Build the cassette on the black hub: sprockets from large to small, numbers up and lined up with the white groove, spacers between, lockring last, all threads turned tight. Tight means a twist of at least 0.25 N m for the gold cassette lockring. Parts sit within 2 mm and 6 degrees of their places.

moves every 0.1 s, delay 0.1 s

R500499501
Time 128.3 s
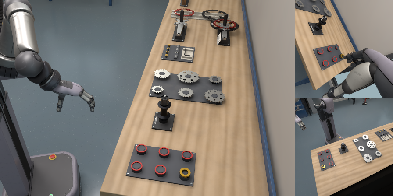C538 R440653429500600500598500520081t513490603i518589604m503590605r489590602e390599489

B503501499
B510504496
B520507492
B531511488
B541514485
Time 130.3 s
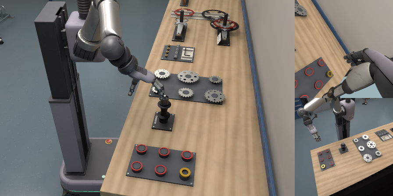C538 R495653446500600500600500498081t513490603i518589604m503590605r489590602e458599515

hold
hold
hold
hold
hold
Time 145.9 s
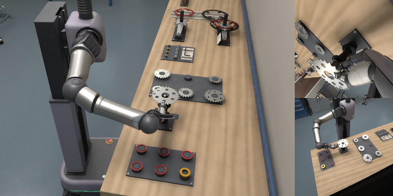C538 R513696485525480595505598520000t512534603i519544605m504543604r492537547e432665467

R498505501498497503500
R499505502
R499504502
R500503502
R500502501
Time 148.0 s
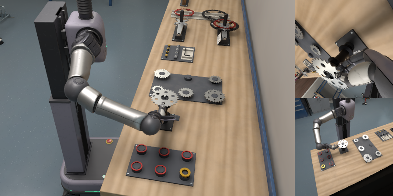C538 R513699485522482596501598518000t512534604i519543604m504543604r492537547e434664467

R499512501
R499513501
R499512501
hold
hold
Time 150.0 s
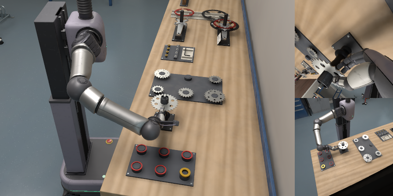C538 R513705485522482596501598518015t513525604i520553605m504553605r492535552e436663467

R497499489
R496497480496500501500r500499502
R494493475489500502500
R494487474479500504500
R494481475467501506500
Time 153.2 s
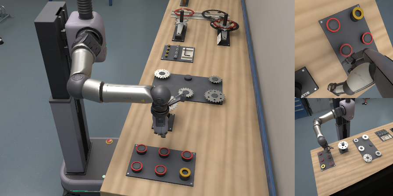C538 R511707461496578563506563422033t513509605i513571606m505537562r492534555e437661467

R504522478455474488500t500498500i500499500m500500499r500499500
R503520481462477487500t500497500
R503515486470482488500m500500501
R502510491480487492500
hold
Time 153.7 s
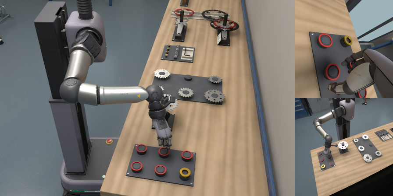C538 R513717450497600508540509409032t513509605i513569605m505537562r492533555e429666467

hold
hold
hold
R500501501
R500508500
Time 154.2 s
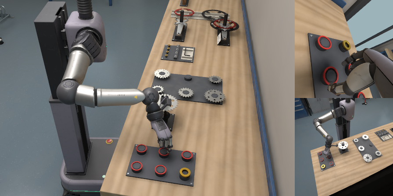C538 R514718449500600498546499411033t513508605i513570605m505537562r492533555e426668468

R500516500
R500520500
R499520500
R499514500
hold
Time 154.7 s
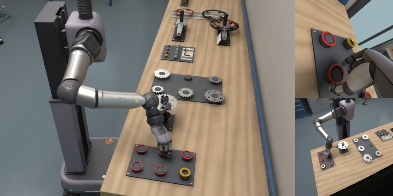C538 R513725448500600499546499411033t513508605i513570605m505537562r492533555e427667468

R500502501
Rt500504500i500496500
Rt500505500i500495500
hold
Rt500504500i500495500
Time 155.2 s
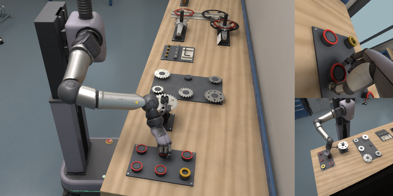C538 R513726448500600499546499411028t513511605i513566605m505537562r492533555e427667468

Rt500504500i500495500
Rt500500499i500499500
Rt500504499i500496499m500500499r500501499
Rm500500497r500500498
Rt500505500r500500497
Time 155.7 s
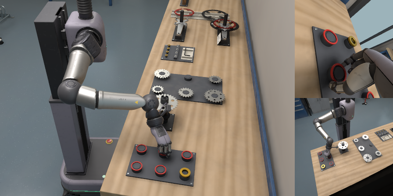C538 R513726448500600499546499411025t513513604i513564605m505537562r492534555e427667468

Ri500496500m500500497
Rm500500498r500500498
Rr500501498
hold
hold
R500486505
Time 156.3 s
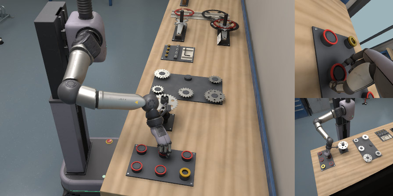C538 R513726448500600499546499411025t513513605i512564606m505537558r492534551e427667468

R501472513500499500500
R502456530500498499500
R502446547500496500500
R503440561500496500500
R503437568500495500500
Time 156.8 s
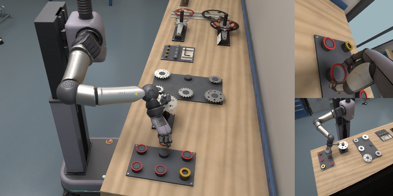C538 R514715455501600499548498412025t513513605i512564606m505537558r492535551e426668468

R503439572500495500500
R502445572500495500500
R501458565500495501500
R501471555500496501500
R501487543500497501500
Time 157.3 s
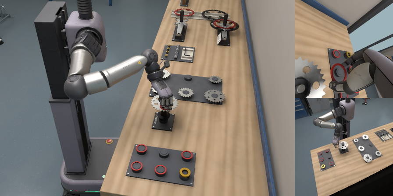C538 R515691484501600498554498416025t513513605i512564606m505537558r492535551e438659467

R501498533500498500500
R501511526500498500500
R501519521
R500517515
R500511509
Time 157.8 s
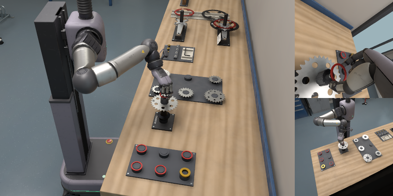C538 R515692495501600498556498417025t513513605i512564606m505537558r492535551e443655468

hold
hold
hold
hold
R500501501
R500502501
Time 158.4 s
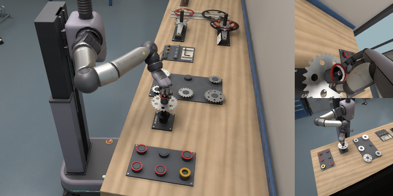C538 R516695497501600498556498417025t513513605i512564606m505537558r492535551e444655468

R500504501
R500504501
R500504501
R500503501
R500502501
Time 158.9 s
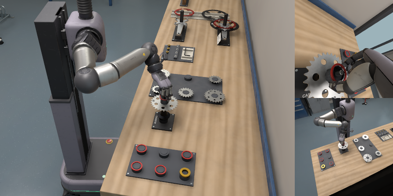C538 R516696497501600498556498417025t513513605i512564606m505537558r492535551e444655468

Rt499504499i501495499m500500499
hold
hold
hold
R500503501
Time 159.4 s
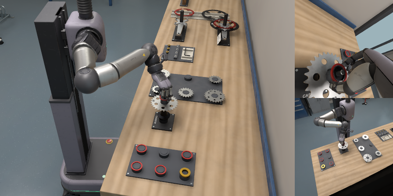C538 R516697497501600498556498417025t512513604i513564605m505537557r492535551e444656468

R500507501
R500511501
R500511501t500503500i500497500
R500508501t500501500i500499500
R500504501t500499500i500501500
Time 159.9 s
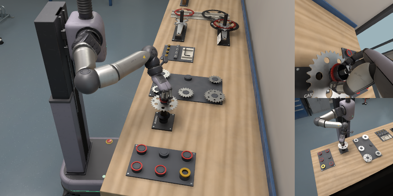C538 R516700497501600498556498417025t512513604i513564605m505537557r492535551e444656468

Rt500498500i500502500
Rt500497500i500503500
Rt500496500i500504500
Rt500497500
hold
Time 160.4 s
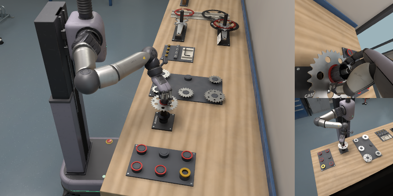C538 R516701497501600498556498417032t511508604i513569605m505537557r492535551e444656468

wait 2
R500498501
R500489501
R500478502
R503467503t501500500i500501500m500500502r500500502
R507464506i500502500m500500504r500499503
R515468511m500500504r500499504
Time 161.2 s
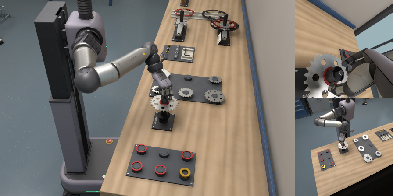C538 R516694498501600498556498417032t512508604i513569605m505537558r492534552e444655468

R520478515m500500503
R518487513m500500502
hold
hold
hold
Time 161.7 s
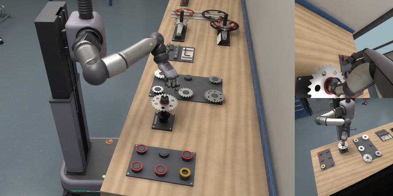C538 R522687501501600498556498417033t512508604i513570605m505537562r492534555e451648471

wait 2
Rt501499500i500501500m500500501
Rt500495501i501506501m500501510
Rt500489501i504509501m499512530
Rt500484500i505515500m499531540
Rt500486498i505511499m500549532
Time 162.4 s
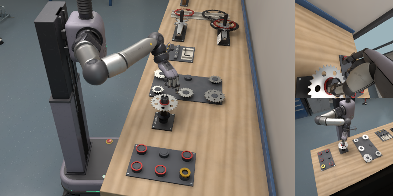C538 R522687501501600498556498417041t512503605i514576606m505537573r492534555e452648471

Ri504509498m501539515
Rm501524502
Rm501512500
hold
hold
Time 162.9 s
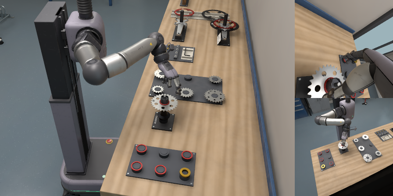C538 R522687501501600498556498417081t512490603i520589604m505586605r492534555e451648471

R507504505503506502500t500507501i500495501m500496500e512499504
R515508509507515504500t500517501i500485501m500488499
R528516516514527507500i500485501m500489500
R539521522520537508500t500513500i500488500m500488500
R546526527525545507500t500513500i500488500m500488500
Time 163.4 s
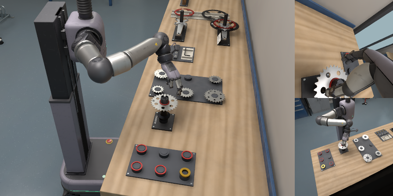C538 R525689503497600505545506411063t512503604i520577605m505580605r492534555e458646473

R550529531528550504500t500514500i500488500m500488500
R550531532530553500500t500515500i500488500m500488500e545511530
R551532533530554496500t500511500i500488500m500488500e537518526
R550533533529555491500t500508500i500490500m500488500e528522520
R547532532527553488500t500502500i500495500m500490500e520521515
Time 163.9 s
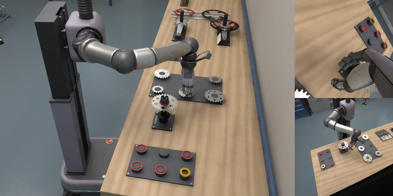C538 R547702517512589544476546414025t512522604i520558606m505561605r492534555e480648488

R538526527521544487500t500503500i500496500m500495500e513520509
R528520520515533489500t501500500m500499500e507515505
R520515515510524490500t501503499i500496499m500499499r500500499
R516513514508519491500t500501500i500499500r500500501
R515514514507517492500t500503499i500498499m500497499r500500499e505485509
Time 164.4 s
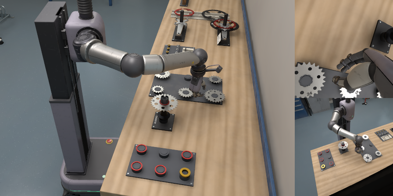C538 R561711526547573549449568448016t513525604i520552605m505554605r492534555e484653490

R512521512506514493500t499500500i500501500m500500501r500500501e509471517
R510525507504512495500t500503499i500499499m500499500r500501499e511465523
R505520502502508496500r500500498e509476518
R503511499i500499500
Rr500500498
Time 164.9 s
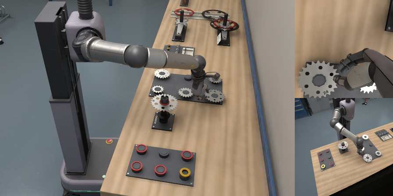C538 R567719530563564544447576464011t513528603i520551604m505553605r492534554e487645497

Rr500501498
hold
Rt500497502i500502501m500500501r500500503
hold
Rt500497501
R498499501t500499500
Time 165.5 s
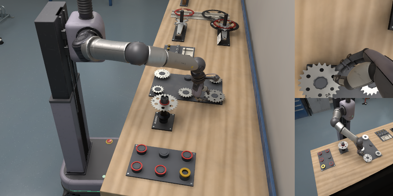C538 R567720530564564543447577464013t513527605i520552605m505553605r492534554e487645497

hold
R498499500
hold
hold
R499499501
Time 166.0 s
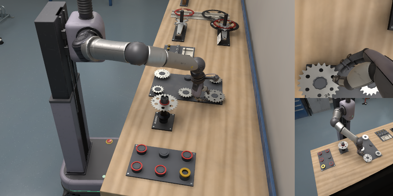C538 R567720530564564543447577464014t513526605i520552606m505553606r492534555e487644497

hold
R500502502
R501508502
R504513503
R506514504
R508511506
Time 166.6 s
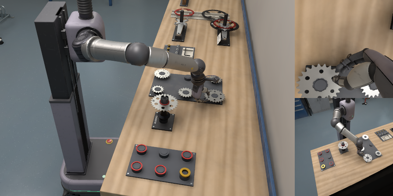C538 R568723530563564543447577464014t513526605i520552606m505553606r492534555e489646498

R508506507
R507503507
hold
hold
hold
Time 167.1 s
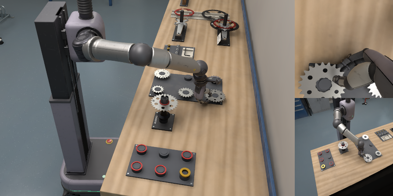C538 R571725532563564543447577464014t513526605i520553606m505552606r492534555e491648501

hold
Rt500505500i500494500m500494500
hold
Rt500505500i500493500
Rt500505500i500493499m500494499
R499499501t500505500m500495500
Rt500503499i499497499m500498499
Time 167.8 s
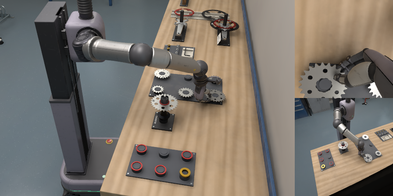C538 R571725532564564543447577464003t513530605i520546606m505546606r492534555e491648501

Rt501509496i498496498m500498498r500500499
Rt502515494i498494497m499496496r500500497
Rt502515494m499495497
Ri499493498m499494497
Rr500500498
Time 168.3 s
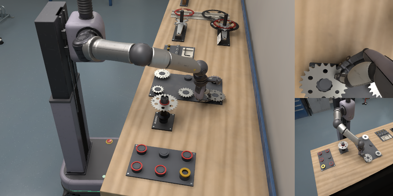C538 R571725532564564543447577464000t513532604i520544605m505545605r492534553e491648501

Rr500500498
Ri498493497r500500498
hold
R499499501500500499500t502517493i498492496m500493496r500500498
R498498500504500493500t503524489i497489495m500490495
R497496499510500485500t503525488i497488495m500489494r500501498
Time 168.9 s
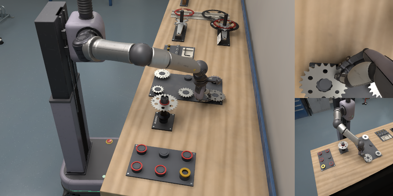C538 R571725532565562544448578465000t513533604i520543605m505544605r492534549e491648501

R496492498517500475500
R495485497523499468500t503524488r500501499e466500459
R490473486524494469500
R485462472521488474500
R480452454514480482500t505525487i495493496r500501499
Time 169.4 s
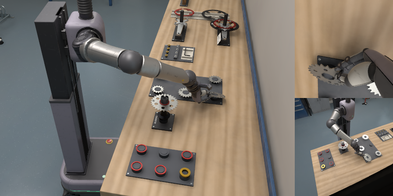C538 R570720531578527557477596485000t512533604i522540604m507543604r492535548e481649489

R474447440508474489500
R467445434505469493500
R460448435504466495500
R450455440505464496500
R441462446505463497500
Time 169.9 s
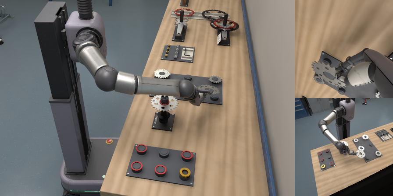C538 R557700508555511583494599491000t512533604i519542605m507543604r492536547e461657473

R432472453505463498500
R426480460504464499500
R425488467504466499500
R430494473503470500500
R445505480503477500500
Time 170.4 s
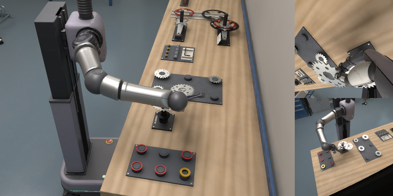C538 R526690489507504600500600496000t512533604i519542605m507543604r492536547e450658470

R463514487502484501500
R480515494
hold
hold
hold
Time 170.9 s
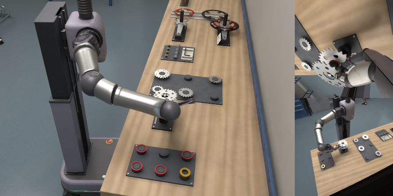C538 R517694486493502600500600498000t513533604i519542605m507543604r492536547e448659469

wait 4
R500499501
hold
Rt505525487m497489494
hold
hold
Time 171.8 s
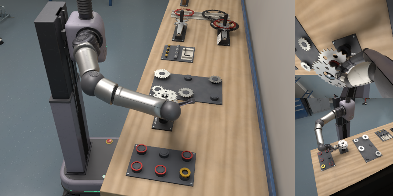C538 R517694486493502600500600498000t513533604i519542605m506543604r492536547e449659469

R500501502500500501500m498491495
R500503503501500503500
R499505503502500504500m500492496
R499505503502500505500m502496498
R499504503
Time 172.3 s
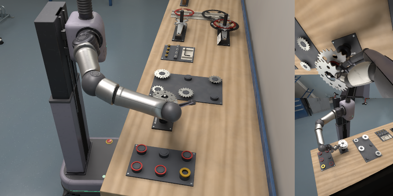C538 R517695486493501600497600499000t513534604i519543605m504542604r492536547e449659469

R499504502501500502500t504525487m500493496
R499505502
R500505501
R500503501
Rt503524488m499491496
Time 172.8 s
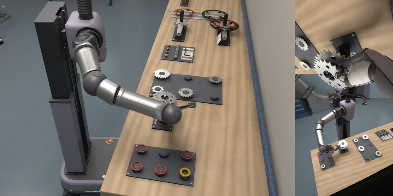C538 R516698487493499600494600500000t513534604i519543605m505543604r492536547e451659470

hold
hold
hold
R499499501
hold
hold
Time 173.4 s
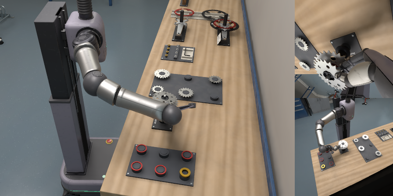C538 R516698487493499600494600500000t513534604i519543605m505542604r492536547e451659470

hold
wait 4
R499500501
hold
Rt502525487m500492496
hold
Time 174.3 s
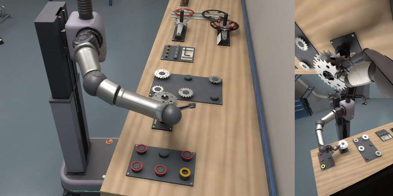C538 R516698487493499600494600500000t513534604i519543605m505542604r492536547e451659470

hold
Ri499490496m498491494
hold
hold
R500496501i497494497m497490494
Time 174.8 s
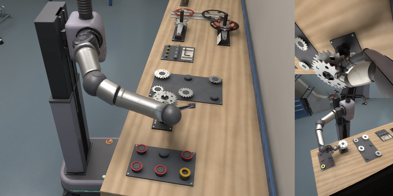C538 R516698487493499600494600500000t513534604i521542605m507543604r492536547e450659470

R500493501
R500490501
R500490501i498491496m499491495
R499492501
hold
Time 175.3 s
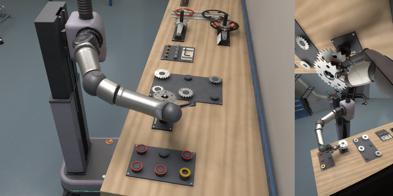C538 R516695487493499600494600500000t513535604i520544605m506543604r492536547e450659469

hold
Ri497492497m498489494
hold
Rm499490495
R500500501500499499500m502493497
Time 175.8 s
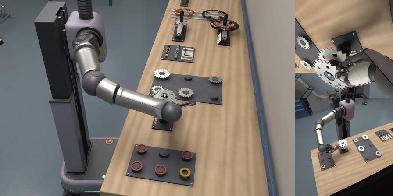C538 R516695487493499600494600500000t512535603i521544605m503543604r492536547e450659469

R500502502500498497500
R500504502499498497500i497491496m498489494
R500505502
R499505501m499490494
R499504501t503524488m503494498
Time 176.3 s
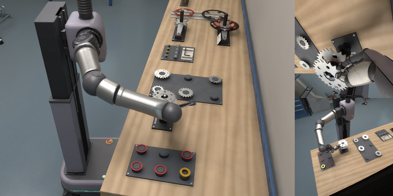C538 R516696487491500600497600500000t512535603i520544605m501543604r492536547e450659469

R499503501
Ri497490496m502493497
Rt502523488m500490494
hold
hold
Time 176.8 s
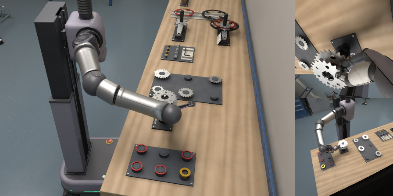C538 R516697487491500600497600499000t513535603i520544605m505544605r492536547e450659469

hold
R498499502
hold
hold
R499499501i498488495
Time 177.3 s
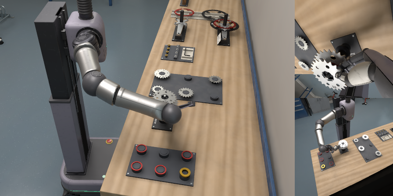C538 R516697487491500600497600499000t512535603i520544605m504544605r492536547e450659469

hold
R500500501
Ri496492497
hold
hold
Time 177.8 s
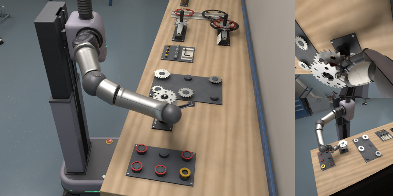C538 R516697487491500600497600499000t512535603i521543605m504544605r492536547e450659469

Ri497490496
hold
R500499502
R501499502
hold
